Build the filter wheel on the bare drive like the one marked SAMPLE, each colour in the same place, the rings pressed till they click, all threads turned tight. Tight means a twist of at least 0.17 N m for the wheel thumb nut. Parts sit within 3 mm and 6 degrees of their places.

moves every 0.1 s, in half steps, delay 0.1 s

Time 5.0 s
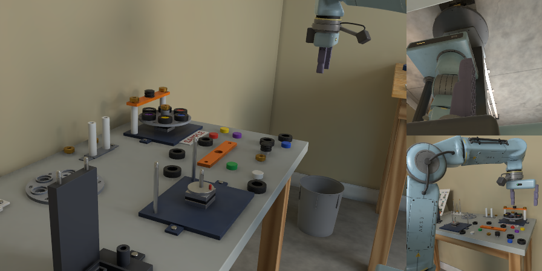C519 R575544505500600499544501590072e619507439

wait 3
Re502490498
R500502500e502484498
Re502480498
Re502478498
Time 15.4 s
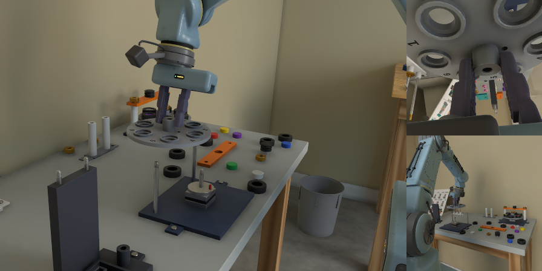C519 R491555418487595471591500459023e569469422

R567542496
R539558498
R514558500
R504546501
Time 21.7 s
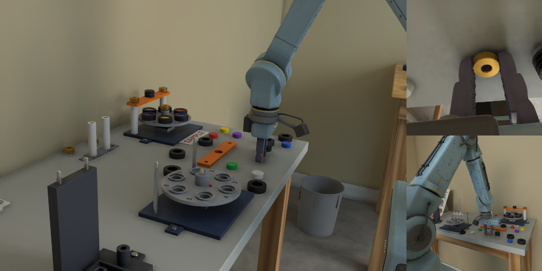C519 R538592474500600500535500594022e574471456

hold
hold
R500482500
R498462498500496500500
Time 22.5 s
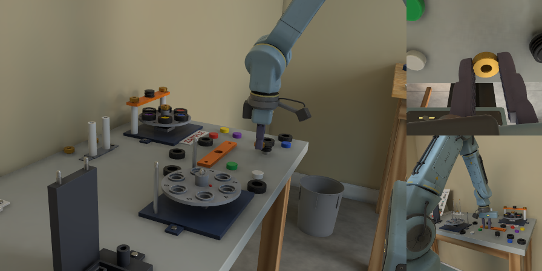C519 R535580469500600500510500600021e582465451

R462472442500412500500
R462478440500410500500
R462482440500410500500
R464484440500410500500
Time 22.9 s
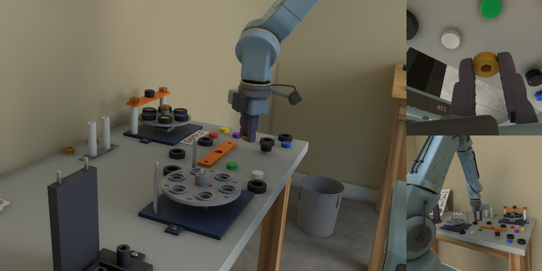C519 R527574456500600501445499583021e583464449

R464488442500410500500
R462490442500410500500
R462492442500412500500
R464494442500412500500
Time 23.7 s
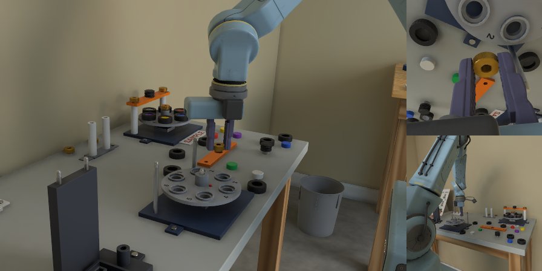C519 R511570430499600500408500461021e572471450

R469510451500424500500
R475512462500440500500
R487508480500468500500
hold
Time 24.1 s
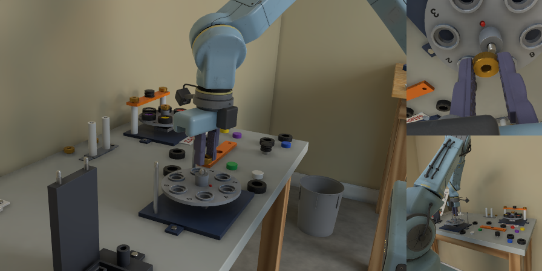C519 R505572420500600500440500420021e566476450

hold
R500500500
R500502500
R500506502
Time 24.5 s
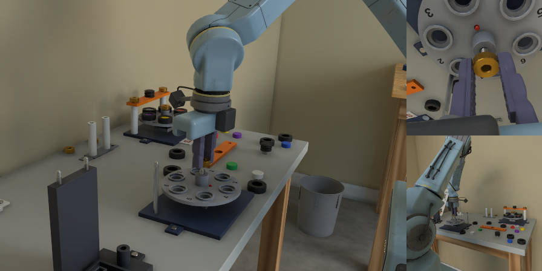C519 R505573420499600500440500420021e566476450

R498510502
R498514502
R500514500
hold
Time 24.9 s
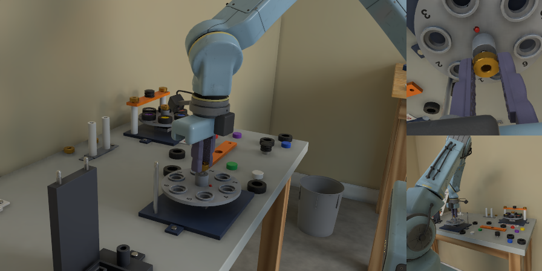C519 R505575420499600500440500420021e564477450

hold
R503502496498544498500
R505502495498588500500
R505502493500604500500
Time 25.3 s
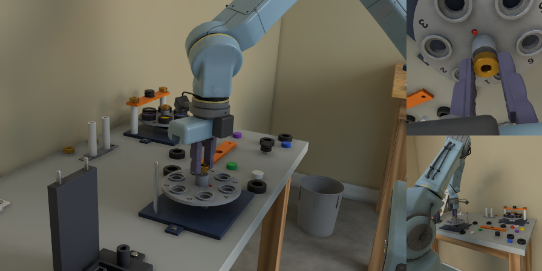C519 R506575419500600500418500443021e565476447

R503502490500608500500
R501502490500610500500
R499502490500608500500
R497502490500608500500
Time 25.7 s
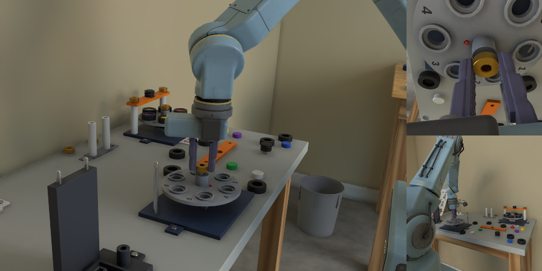C519 R506575417500600500405500533021e566473439

R496502489500612500500
R493502491500616502500
R491502493500614502500
R491502495500614500500
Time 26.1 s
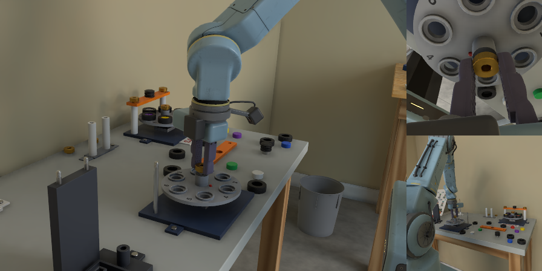C519 R505575415500600500454500589021e565472430

R488502496500616500500
R488502500500616502500
R490502503500616502500
R489502504500614502500
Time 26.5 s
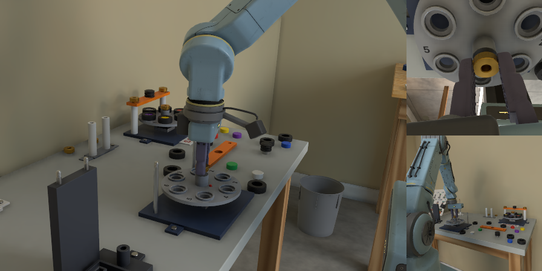C519 R502575415500600501540500592021e565473421

R491502507498614502500
R493502509498616502500
R495502509500616502500
R497502510500616502500
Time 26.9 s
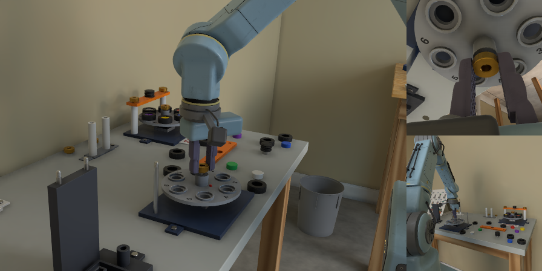C519 R501575417500600500596500527021e564474413

R499502510500614502500
R503502510500616502500
R504502511500614502500
R507502509500614502500
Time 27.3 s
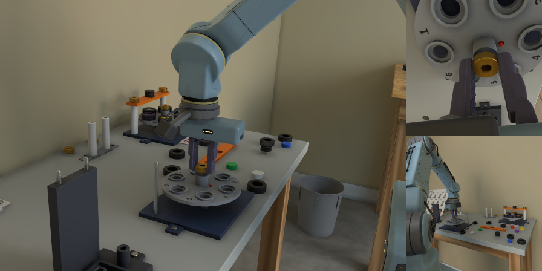C519 R501576419501600500576499435021e564476405

R507502507500612502500
R507500505500584502500
R504500503500538502500
hold
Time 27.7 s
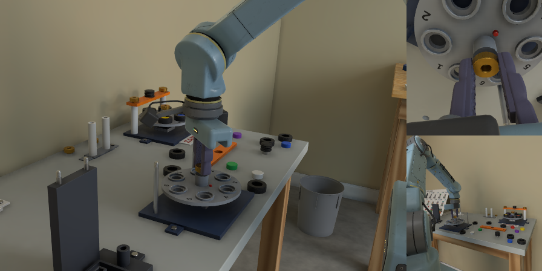C519 R502576420500600499536499407021e565477399

hold
R499500504502500500513
R497500504502492500500
R492500503500450500500
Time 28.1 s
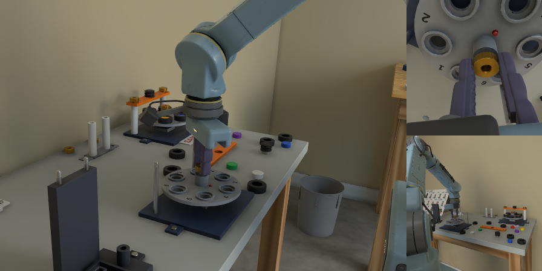C519 R502576420500600500543500410034e564477399

R488498496500408500500
R489498492500390500500
R492498487500384498500
R494498487500388498500
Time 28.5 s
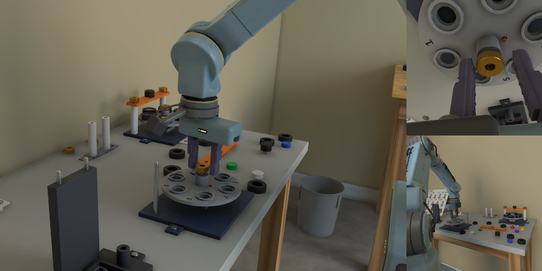C519 R500575419500600500596500472034e564475407

R496500485500388500500
R500502486500384500500
R504500486500386498500
R508500487500386498500
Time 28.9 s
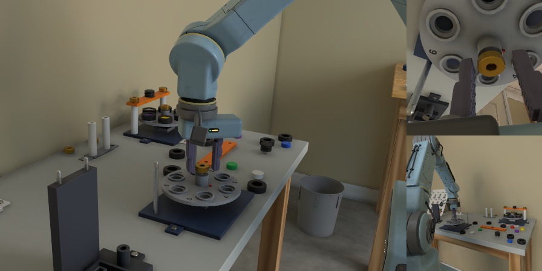C519 R500575416500600500589500546034e564474415

R510500487500386500500
R512500490500386500500
R513500494500384500500
R514500498500388500500
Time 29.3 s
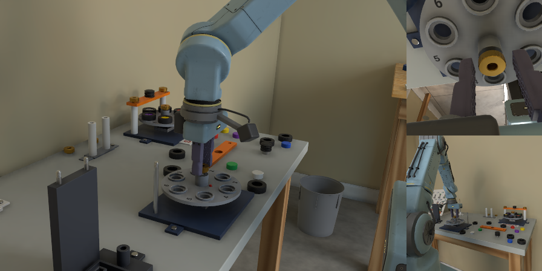C519 R502575414500600500521500598034e565473423

R516500500500384500500
R516500504502384500500
R513500508502388500500
R511500510500384500500
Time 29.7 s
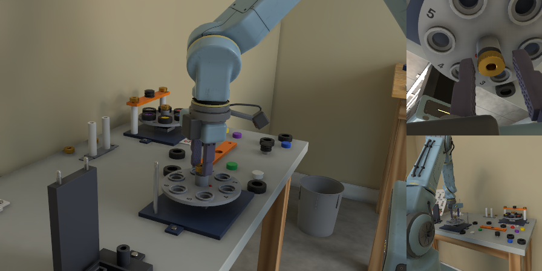C519 R506575415500600500430499571034e566472431

R510502512500386498500
R506502513500388498500
R504500513500388500500
R500500514500394500500
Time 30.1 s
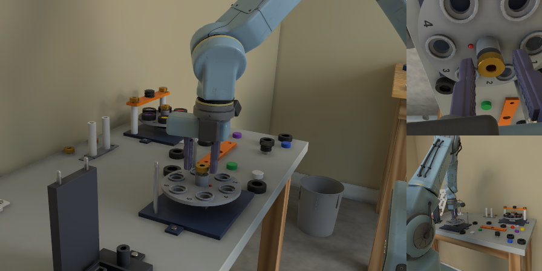C519 R507575418500600500400500494034e566473440

R498500514500392500500
R492500513500392500500
R490500511500396500484
R492502503500424500500
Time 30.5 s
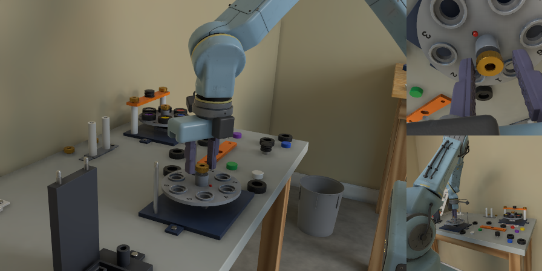C519 R506575420500600500429500429034e565476449

R494500499500466500500
R499500496500522500500
R503500492500572500500
R503500490500598500492
